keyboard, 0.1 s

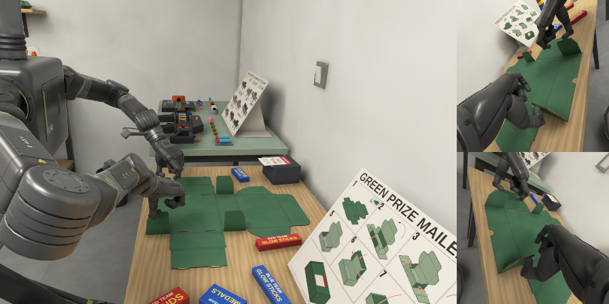R -150 479 785, 6 98 17, 57 -17 80, 23, tips 22 23 104, 16 78 108, 6 44 75, -10 40 66, -21 39 60. L -178 479 989, 12 98 -14, -76 18 62, 23, tips 21 -22 105, 16 -77 107, 6 -44 74, -10 -40 66, -22 -39 60. Base. Camera 1325, 1 35 94, 100 -4 0

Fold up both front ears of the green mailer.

R> a1 f2 w9 i2 e1 z5 thumb 0 -1 1 L> d2 f2 s10 k1 q2 z4 thumb 0 2 0
